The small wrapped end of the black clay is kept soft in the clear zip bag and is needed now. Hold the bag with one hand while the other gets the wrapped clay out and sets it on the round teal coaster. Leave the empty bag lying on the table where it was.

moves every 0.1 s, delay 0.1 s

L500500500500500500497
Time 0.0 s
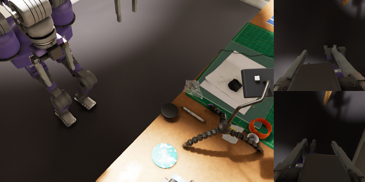C554 R439636365500600500433500426080e362581433 L489641451500600500433500426080e405574513

R505502501499500499500 L504501497499500499500
R513504502498499497493 L510504492497501498488
R525508504496497493500 L519508484494503496500
R538513505494496490495 L529512475492504493491
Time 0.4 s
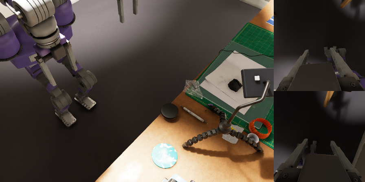C554 R443637365503600498434501425073e362581433 L492642449502600497432499426068e406574512

R547516507492496488500 L536514469490504492500
R552516507492495486494 L540516467489505491490
R553516508492495486500 L541516466488505491500
R552516508491495486495 L540515466488505491491
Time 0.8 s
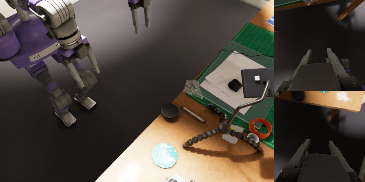C554 R463644368522597488440504420062e364581435 L508649436513597482427497432049e413577507

R553516508491495485500 L540515466488505490500
R553516508491495485495 L540515466488505490491
R552516508491495486500 L540515465488505490500
R552516509491495486494 L540514465488505491490
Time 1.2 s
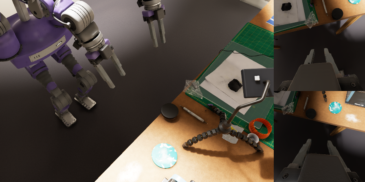C554 R486651372543587478447504415052e368583435 L525655421524590464422496438031e423581501

R552515509492495486500 L540514466487505491500
R552514509492495486495 L540514467487505490491
R552515509491495485500 L540514466488505490500
R552515509491495485495 L540514466488505491495
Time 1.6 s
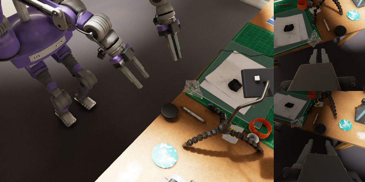C554 R509658376562573471454504411041e376588434 L542661406532578446417497445012e434590495

R550514509492495486500 L538513467488504491500
R548513508492495487500 L536513469489504491495
R538511507493496489500 L529510474491504493500
R527508505495497493500 L521507482493503495500
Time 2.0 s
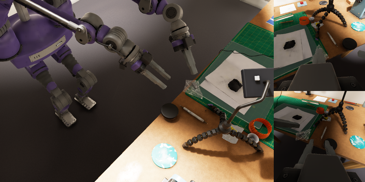C554 R530664380577555468461501408036e387597433 L559667392537564433413499451000e447603488

R515503504498499496500 L511503491496501497500
R505500501499500498497 L504501497
R500500500500500499497
R499500500500500500497
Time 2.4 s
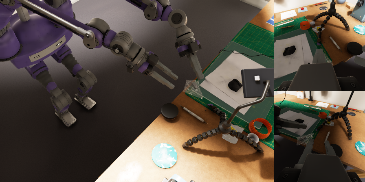C554 R536665381580550468463500407036e392601433 L563669388538559429412500452000e452610486

hold
R500500500
hold
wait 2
L501504498
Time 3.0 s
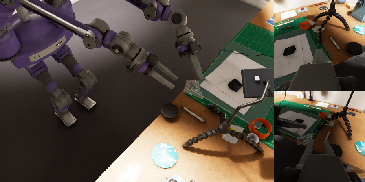C554 R536665381580550468463500407033e392601433 L563669388538559429412500452000e452610486

L502509496499501499500
L503516494
L505521493
L505523491499500500500
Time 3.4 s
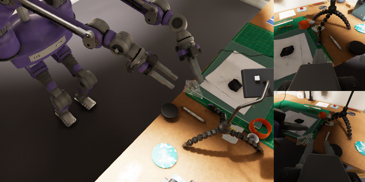C554 R536665381580550468463500407033e392601433 L564674387538558428412500453000e453613485

L504522492
L503518495
L501514497
L500510498
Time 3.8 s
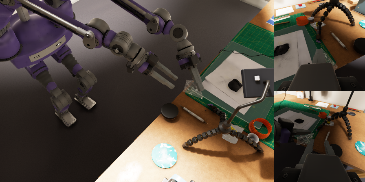C554 R536665381580550468463500407033e392601433 L566682384538557428412500453000e456619482

L500508499
L501506500
L500504500
L500502500
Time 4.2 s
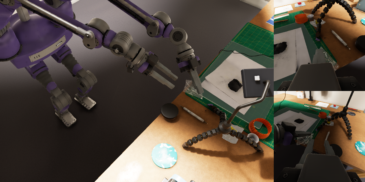C554 R536665381580550468463500407033e392601433 L566686383538557428412500453000e457621482

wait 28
L501501500
L503501499500498500500
L505501499500496500500
L507501499500493500500
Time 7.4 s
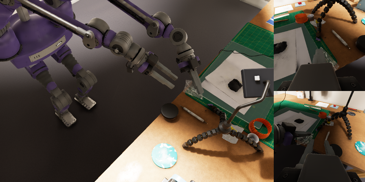C554 R536665381580550468463500407033e392601433 L566686383539557428412500452000e457622482

L511501500500490500500
L513502501500487500500
L515502504501485500500
L516502506501484500500
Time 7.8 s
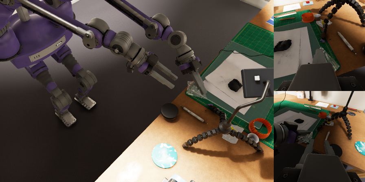C554 R536665381580550468463500407033e392601433 L570686383549557434420499440000e456622480

L516502507500483500500
L516502508500483500500
L517502509500481500500
L515501507501484500500
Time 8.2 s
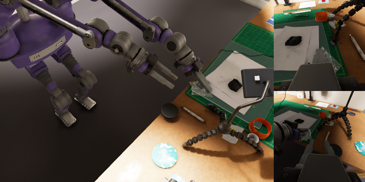C554 R536665381580550468463500407033e392601433 L577686386563557447436500423000e456624478

L517501508500482500500
L511501506500488500500
L507501505500492500500
hold
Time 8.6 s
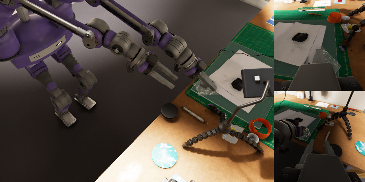C554 R536665381580550468463500407033e392601433 L582686389572557460452500412000e456628475

hold
hold
hold
hold
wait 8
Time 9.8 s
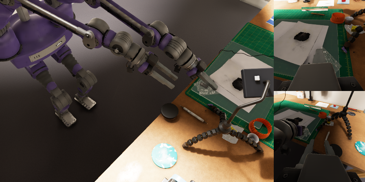C554 R536665381580550468463500407033e392601433 L583686390574557464456500410000e456629475

hold
L502501501500499500500
L503501502
L503500502
L503499503
L503495503501501500500
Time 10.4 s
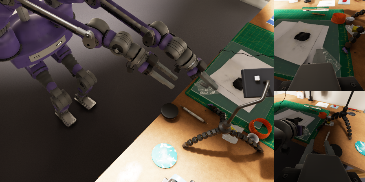C554 R536665381580550468463500407033e392601433 L583686390574557464457500410000e456630475

L500491501500503500500
L497490503500507501500
L495492505501510502500
L494495507502514502500
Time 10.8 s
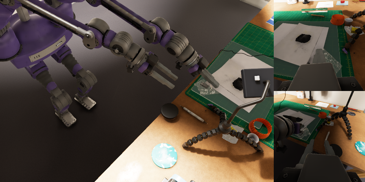C554 R536665381580550468463500407033e392601433 L583683391572558461452500412000e456627476

L492498508502516502500
L491499509502517502500
L490499508502517502500
L490499509502517502500
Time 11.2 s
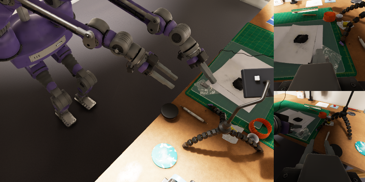C554 R536665381580550468463500407033e392601433 L581681394562560450437501423000e457621482

L491500508502516502500
L493500506501512502500
L496500504500508502500
L498499502500504501500
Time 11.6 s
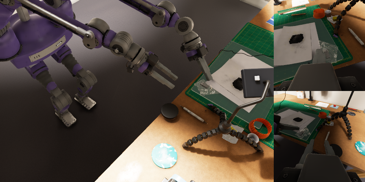C554 R536665381580550468463500407033e392601433 L577681398546564438419500441000e458620486

hold
hold
hold
L499502498499500502500
L498503497498500504500
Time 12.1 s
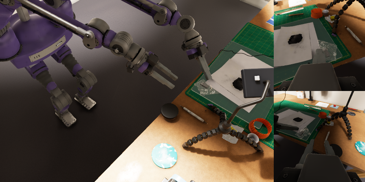C554 R536665381580550468463500407033e392601433 L576681399543564437417500444000e459620486

L498504496497500505500
L498505496496500505500
L498506497497500504500
L499507499
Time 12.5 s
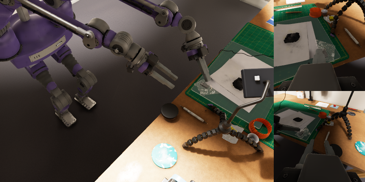C554 R536665381580550468463500407033e392601433 L575683397539564434418492444000e460623486

L500508500
L500507500
L500507500
L501508500
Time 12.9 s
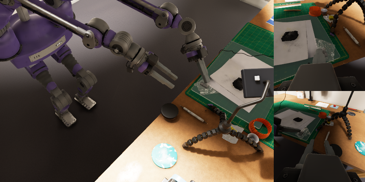C554 R536665381580550468463500407033e392601433 L575684397538563433418490444000e461624486

hold
L501508499
hold
hold
